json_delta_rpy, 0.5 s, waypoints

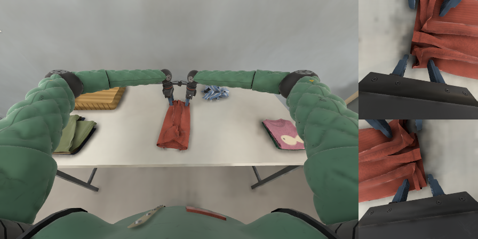R 856 -57 818, -3 18 -98, 99 -10 -5, 49. L 864 58 817, -7 -16 -98, -99 13 5, 50. Base. Head 0 48. Camera 146 0 1422, 66 0 -75, 0 -100 0

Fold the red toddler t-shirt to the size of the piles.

{"right": {"position": {"x": 0.4, "y": -0.4, "z": -5.1}, "rotation": {"roll": 0.0, "pitch": -0.1, "yaw": 0.0}}, "left": {"position": {"x": 0.7, "y": 0.0, "z": -4.4}, "rotation": {"roll": 0.0, "pitch": -0.1, "yaw": 0.0}}, "head": {"pan": 0.0, "tilt": -0.1}}
